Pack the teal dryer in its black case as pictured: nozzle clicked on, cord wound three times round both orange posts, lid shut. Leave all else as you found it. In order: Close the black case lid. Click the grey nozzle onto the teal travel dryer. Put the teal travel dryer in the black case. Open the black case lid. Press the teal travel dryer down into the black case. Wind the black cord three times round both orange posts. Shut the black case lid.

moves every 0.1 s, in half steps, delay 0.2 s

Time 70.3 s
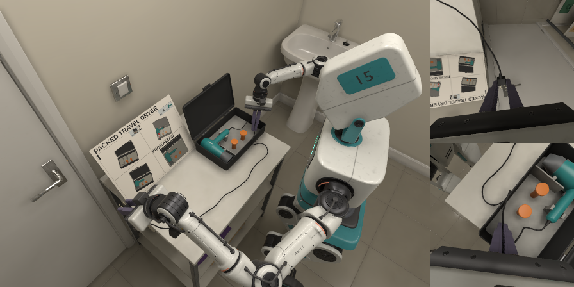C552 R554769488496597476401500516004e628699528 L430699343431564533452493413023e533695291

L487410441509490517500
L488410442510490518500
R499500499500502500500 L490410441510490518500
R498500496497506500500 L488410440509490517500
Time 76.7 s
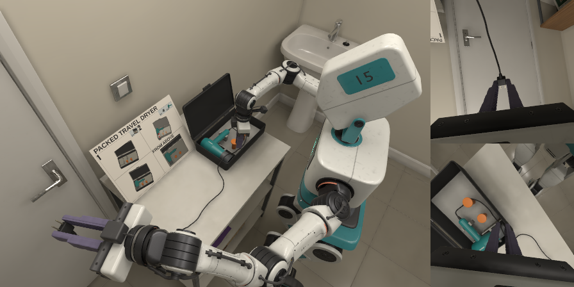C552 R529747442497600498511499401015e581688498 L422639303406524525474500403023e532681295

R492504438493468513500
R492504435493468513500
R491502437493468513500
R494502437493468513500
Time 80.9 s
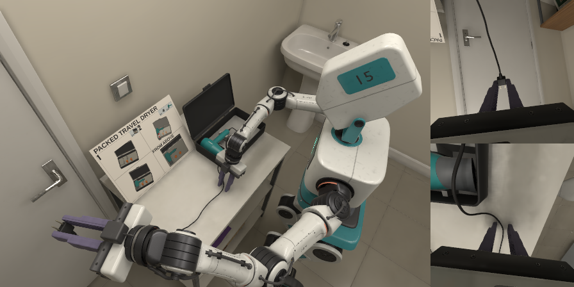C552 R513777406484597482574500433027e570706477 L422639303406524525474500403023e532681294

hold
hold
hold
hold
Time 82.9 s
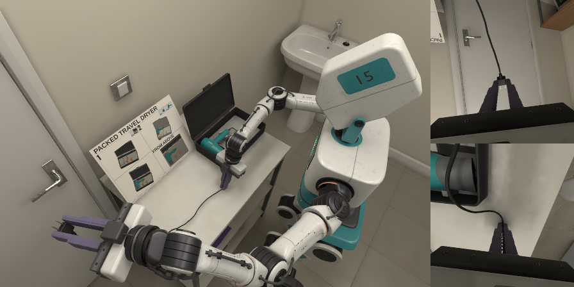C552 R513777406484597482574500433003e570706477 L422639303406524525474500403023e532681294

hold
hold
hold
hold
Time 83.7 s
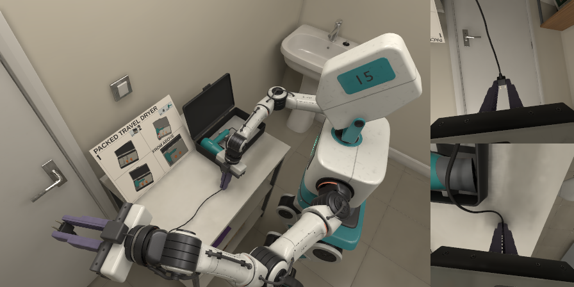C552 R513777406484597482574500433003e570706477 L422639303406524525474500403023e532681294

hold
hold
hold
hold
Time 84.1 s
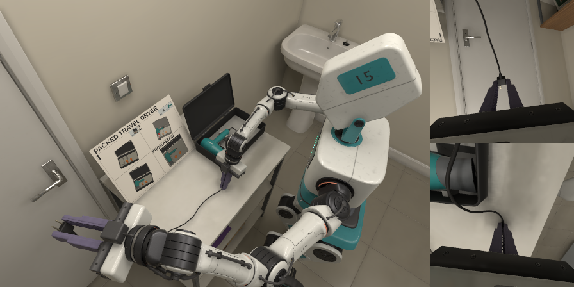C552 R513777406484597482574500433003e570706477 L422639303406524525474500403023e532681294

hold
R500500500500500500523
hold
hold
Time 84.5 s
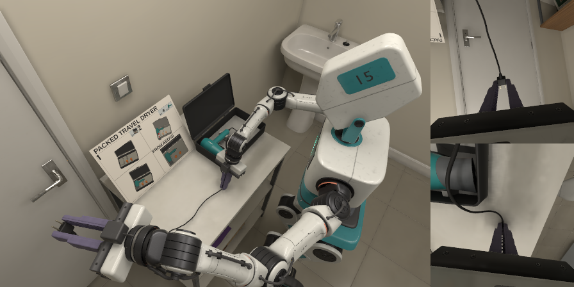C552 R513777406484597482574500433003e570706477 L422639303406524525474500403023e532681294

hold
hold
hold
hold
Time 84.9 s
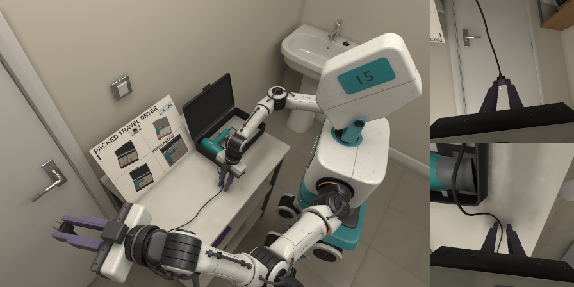C552 R513777406484597482574500433026e570706477 L422639303406524525474500403023e532681294

hold
R499496501
R499486501500498500500
R500476503500494500500
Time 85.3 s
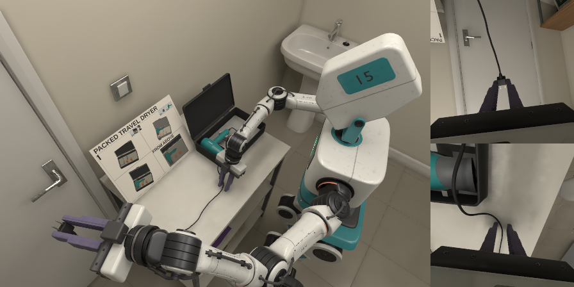C552 R513776406484597482574500433026e570706477 L422639303406524525474500403023e532681294

R502476507503484500500
R503480514503474500504
R502488518501468499500
R502494521501464499500
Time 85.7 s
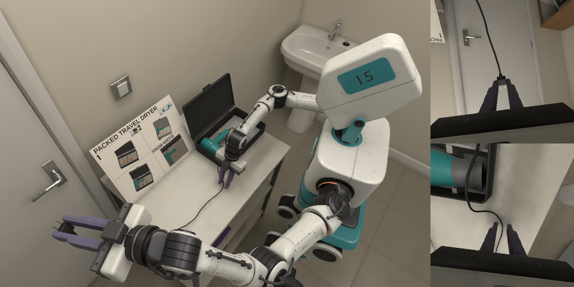C552 R513771408487597481583500445026e570704478 L422639303406524525474500403023e532681294

R503496520501462499500
R502494521503462500500e503490508
R502494521503462500500
R502494518503466500500
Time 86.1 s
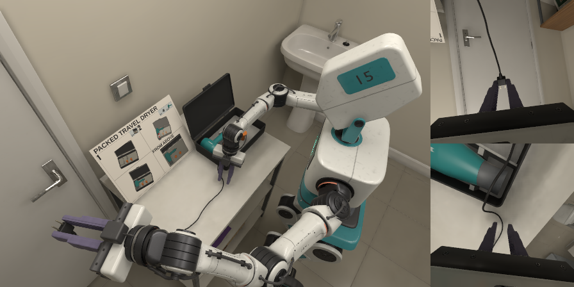C552 R513770412492598479594500467030e571703480 L422639303406524525474500403023e532681295

R503498514501474499500
R503498508501484499500
R502500504500492500500
R500500500
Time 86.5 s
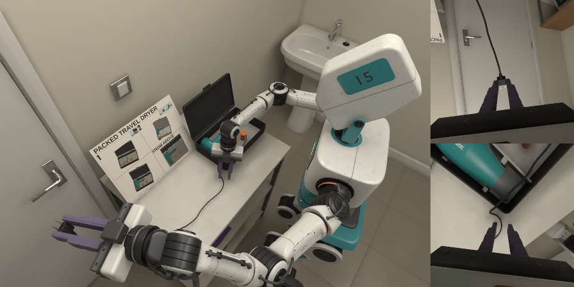C552 R514769415497598479599500487030e571703481 L422639303406524525474500403023e532681295

hold
hold
R496508502506500500500
R493518502510498498500
R490528502513496498500
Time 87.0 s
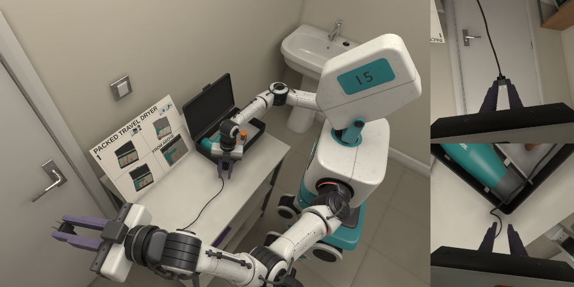C552 R514770415497598480599500488030e570703480 L422639303406524525474500403023e532681295

R490534502511496500497
R496528502
R499516501503500500500
R499508501
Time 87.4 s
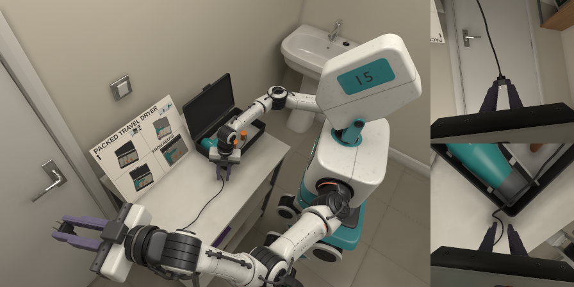C552 R512776416499599488600500491027e569705474 L422639303406524525474500403023e532681295

hold
hold
R500502500500500500473
hold
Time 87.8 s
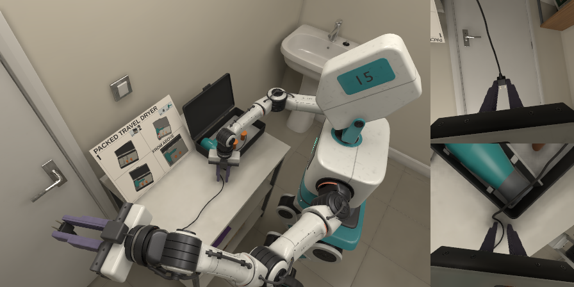C552 R512777416499599489600500490027e568705474 L422639303406524525474500403023e532681295

hold
hold
hold
hold
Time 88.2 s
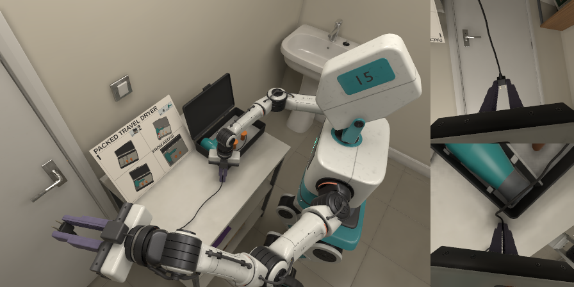C552 R512777416499599489600500490004e568705474 L422639303406524525474500403023e532681295

hold
hold
hold
hold
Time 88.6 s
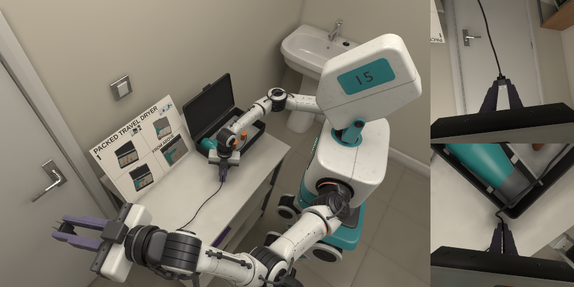C552 R512777416499599489600500490004e568705474 L422639303406524525474500403023e532681295

R499496501496506502500
R497488503494514503500 L500500500499502501500
R496476507490522505500
R495468509489530506500 L500500500500500500500
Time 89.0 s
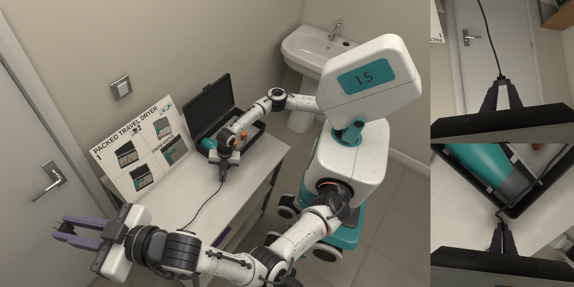C552 R512776416497599486599501485004e569705476 L422639303406524526473500404023e532681295

R495466511488534507500e516488542
R495466511488534507500e520484546
R493466510485534508500
R493466510486534506500
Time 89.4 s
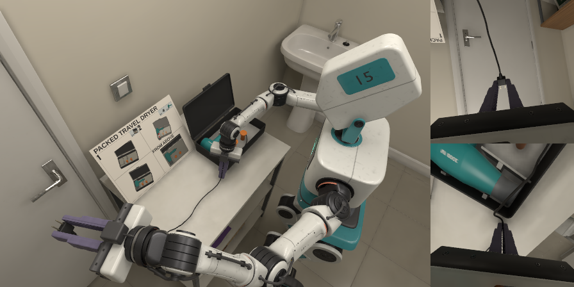C552 R510769418487597479592504462004e573702485 L422639303406524526473500404023e532681295

R492462512486534506500
R493466513488534507500 L501498499
R493466513488534507500
R493466513488534507500
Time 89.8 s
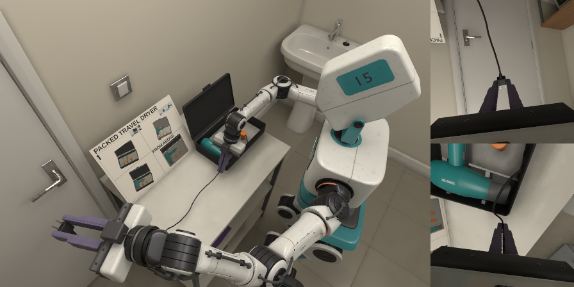C552 R509761421476593474579503439004e577701493 L422639303406524526473500404023e532681295

R491468513488534507500 L501500501
R486470517489534506500
R472478524490536505500 L503498503
R458486527494536503500 L502498504
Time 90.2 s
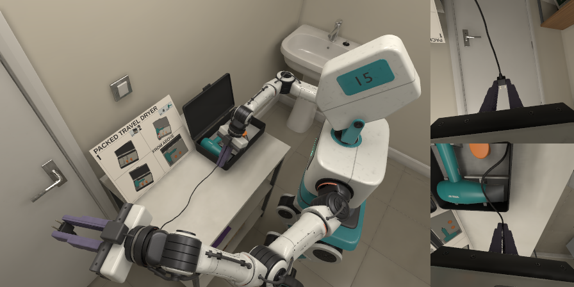C552 R507755424465590473563501422004e581699498 L423639303406524526473500404023e532681295

R449496531499538501500 L503498506500502500500
R442500533501538501500e481484474 L504498507
R443500534501538501500 L504496507
R447500536500538500500 L506496508500502500500
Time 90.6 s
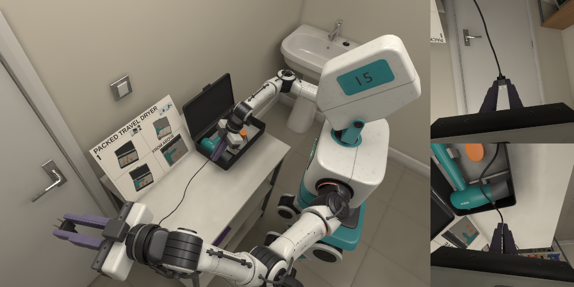C552 R496753431456588483535499406004e578698495 L423638304407524527473500404023e532681295

R466504539501538499500 L506496508
R487504543501538499500 L506496508500502500500
R511504543500538497500 L509494511
R528506549500536494500 L509494511500502500500
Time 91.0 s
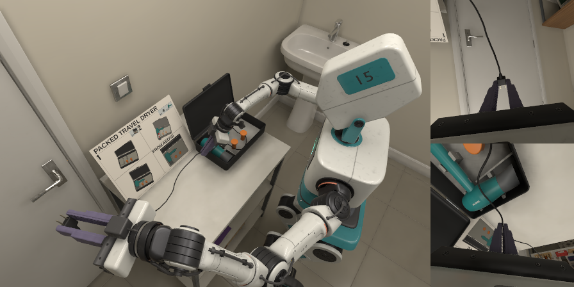C552 R489753439454589496507499400004e576696491 L424637306407524528472500404023e532681294

R536508550500536494500 L509494511
R538508550498538493500e513494521 L507492512500504500500
R544510547500536492500e515492519 L507494512
R550514549501532493500e519496526 L509494511500502500500e503502500
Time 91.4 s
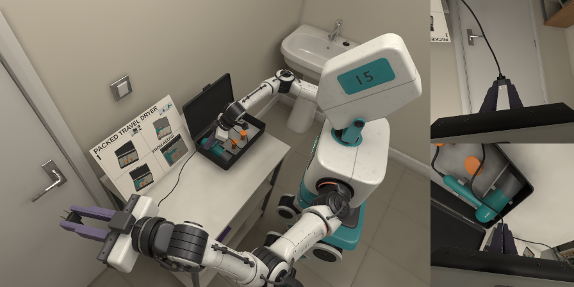C552 R496754450458591508479499402004e579696496 L426636309407524529470500405023e533681294

R557516551500530494500e528504537 L510494512500502500500
R560516548497528494500e529500536 L512490517
R552530538497522494500e524514530 L510496512500504500500
R535534527498516496500e519516518 L506496514
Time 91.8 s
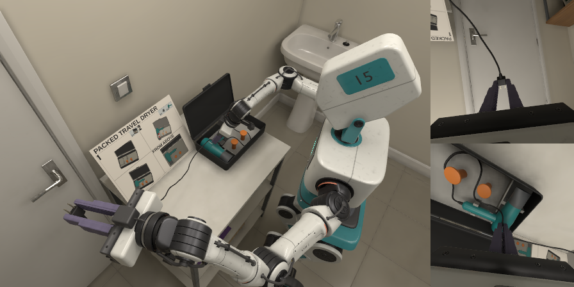C552 R508758460465592516457499410004e584695503 L429634311408524531469500405023e533681294

R519522515500510497500
L503498503
hold
hold
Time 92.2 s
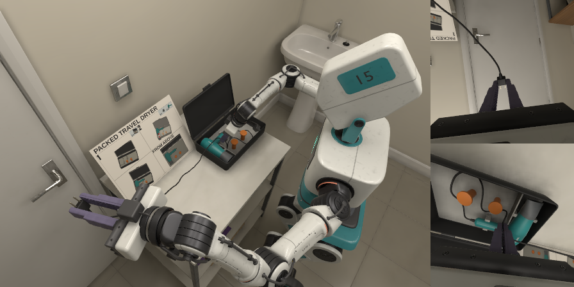C552 R512762464468593518450500414004e587698506 L430634313408524532467500406023e533680294

hold
R504524501499502499500 L504496507500502500500
R509546503497504494500 L510492515
R509548503493508488500 L516488524500504500500
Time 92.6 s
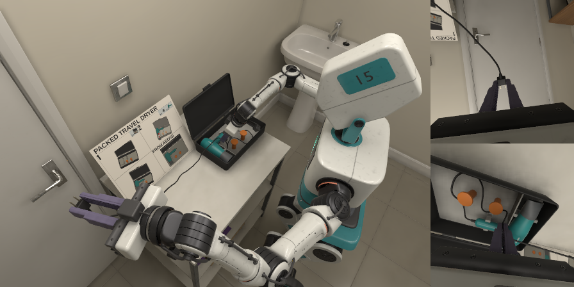C552 R512763464468593518450500414004e587698506 L430634313408524532467500406023e533680294

R508534500487510482500 L521486528499506499500
R510524501484512476500 L524484533500508500500
R514516505482512475500 L528480540500508500500
R522508515485510478500 L531478546500508500500
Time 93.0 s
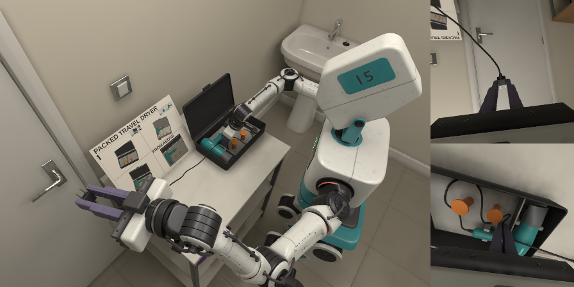C552 R515772464480597513444499417004e585703504 L434631318410524535464500407023e532679295

R528502526488508483500 L536474550500510500500
R532500536493506490500 L536474550500510500500
R537498543 L536476550500510500500
R537492545501498501500e541492538 L533476547500508500500
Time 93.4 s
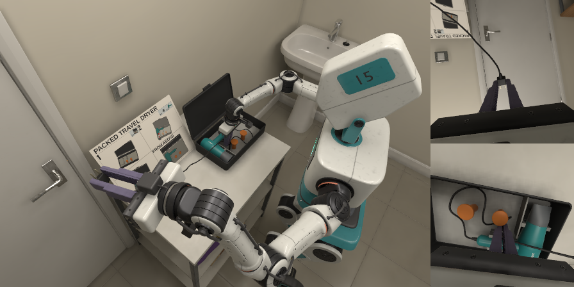C552 R519773468495600503438499421004e588705507 L441626329412524541458500409023e532677297

R534486551506496503500e544482538 L531478543500508500500
R530478547509492508500 L528480540500508500500
R527476542510486512500 L524484536500508500500
R525478540512482519500 L521484530500506500500e502486504
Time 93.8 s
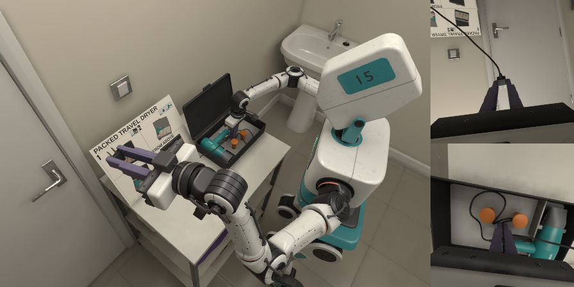C552 R527771478493600504440499420004e598702515 L448621339415524546452500412023e531675299

R524484536513478521500 L521486528500506500500
R521490530512474519500 L519488523
R518492525509472520500 L513490521500504500500
R516494521506470520500 L510492518
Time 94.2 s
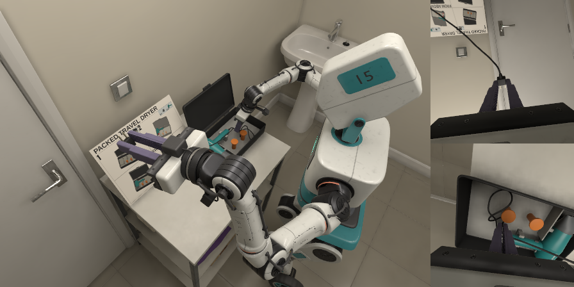C552 R533767487475596512455499411004e611700523 L453618346417524550448500414023e531672300

R513494515505468518500 L510492512500504500500
R510494512503468517500 L507494510
R510494512503468517500 L506496508
R512492514502468518500 L504498507
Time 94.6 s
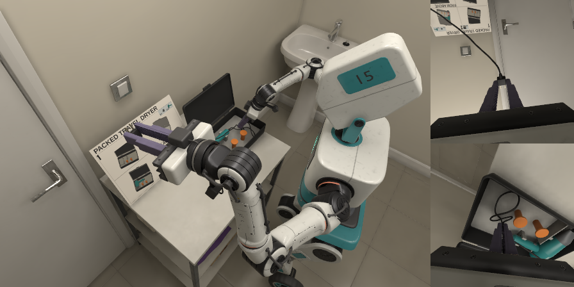C552 R536765491459591508478498403004e626701527 L455616349418524552446500416023e530671302

R512492511502466518500 L504498504
R509492508501466517500 L501498501
R506492505498466514500 L500500500
R504492504496466513500 L504502496
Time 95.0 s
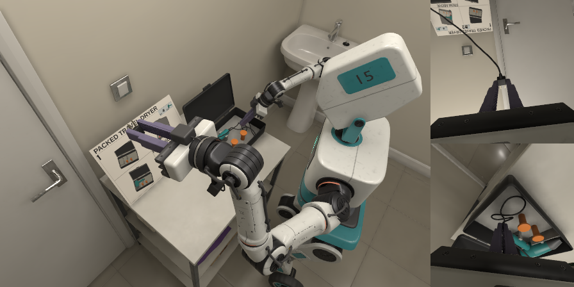C552 R538764493448585499500499400004e641702529 L456616350418524552446500416023e530671302

R503490503496464513500 L511506491
R504488501496464513500 L521510481
R506488503495466514500 L529514475500502500500
R506490503495466514500 L537516469
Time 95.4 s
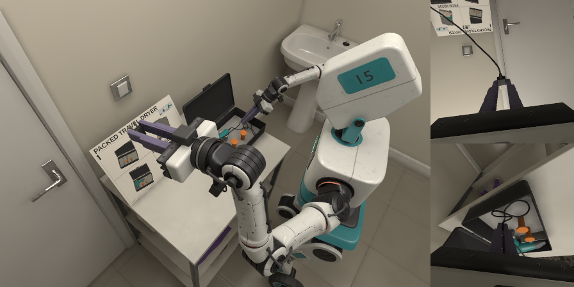C552 R539762494442579482527497404004e650702529 L457616349418524552446500416023e531672300

R506490503496464513500 L546518466
R507490501496464513500 L554520463499502499500
R507488501496464513500 L560520463
R504490501496462510500 L564518464499504499500
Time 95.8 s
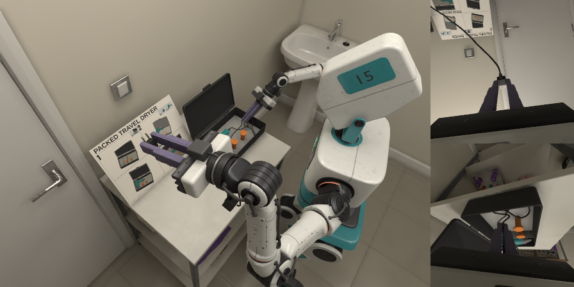C552 R540759494442571461554498416004e654703528 L468620340418524553446500416023e535678292

R503490500495462506500 L565518468
R501490499493462504500e461502504 L567516472500506500500
R503490500495462506500e456504503 L570514475
R501488501496462504500 L567512478500506500500
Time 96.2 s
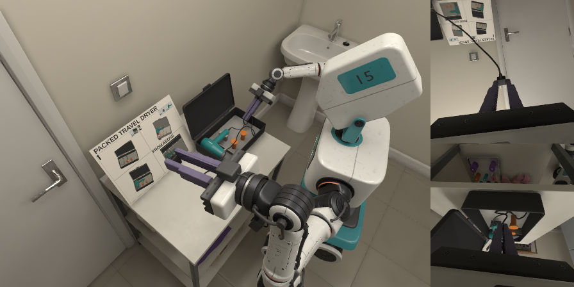C552 R541757494450567445573498431004e649704529 L480624334419524554444499417023e541683285

R504492501496464504500 L562510481499506499500
R504492501496464504500 L552510486
R503492503494466503500 L543506489500504500500
R501492501496474502500 L532504495500504500500
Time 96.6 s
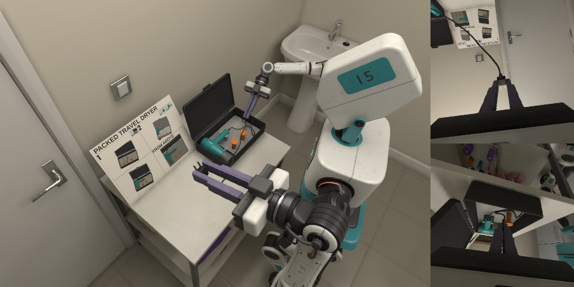C552 R542755495465563430589499454004e638707529 L494626329422524557441499419023e546685281

R503494500497482503500 L523502499
R503498500499490501500
L504498501
hold
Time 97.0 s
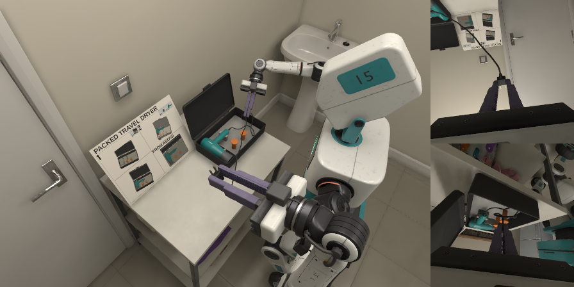C552 R543753495477559423596500472004e630708528 L501627328423524559440499420023e547685280

hold
hold
hold
hold
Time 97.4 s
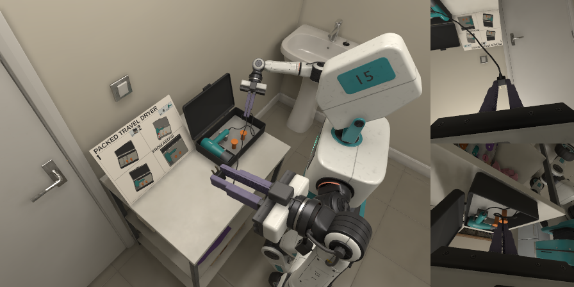C552 R543753495478560423596500472004e630708528 L501627328423524559439499420023e547685280

hold
hold
hold
hold
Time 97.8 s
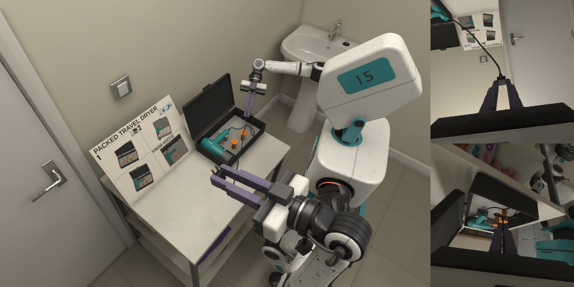C552 R542753495478560423596500472004e630708528 L501627328423524559439499420023e547685280

hold
hold
hold
hold
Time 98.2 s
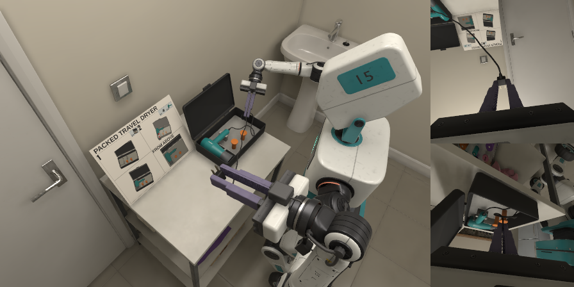C552 R542753495478560423596500472004e630708528 L501627328423524559439499420023e547685280

hold
hold
hold
hold
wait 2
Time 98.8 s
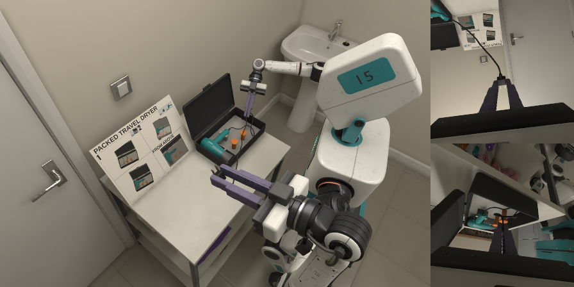C552 R542753495478560423596500472004e630708528 L501627328423524559439499420023e547685280

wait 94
L499500499
R505500494503502500500 L487502496501500499500
R512498487507506498500 L473502491501498499500
R522496477513510495500 L457504484500494500500
R529496467515512495500 L444506481500492500500
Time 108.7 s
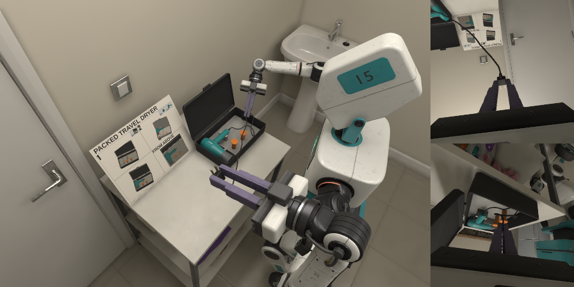C552 R543753494477561424596500471004e633707528 L499627328423524559440500420023e547686280

R527498457517516494500 L428508474500490500500e503508497
R520498453518520492500 L416508470500486500500e501504499
R507500449520524491500 L410508468501486501500
R495500446518526490500 L410508468500486500500
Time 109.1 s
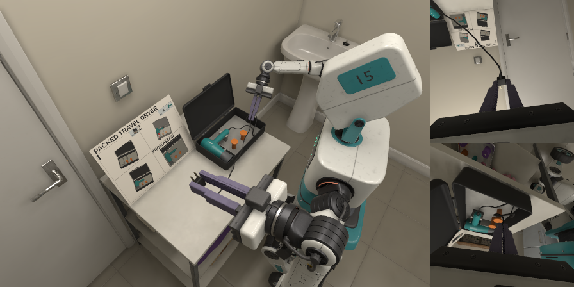C552 R549753484471572437591500458004e644703529 L483629322419525553446500416023e547687280

R484502444515522490500e476482502 L408510469500486500500
R474504440514518491500 L410508470499486501500
R463504438512514493500 L408508469500486503500
R454504435510512493500 L408508469501486501500
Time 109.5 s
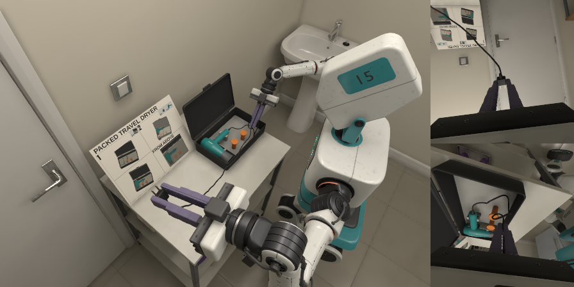C552 R547753474467581451583500445004e639700529 L466631316415525546453501412023e543686283

R448504435508512491500 L410508468500486500500
R448504435508510494500 L411508469500488500500
R448502435507510496500 L410508470499486501500
R450502437507508496500e411482463 L413508470500486503500e475480529
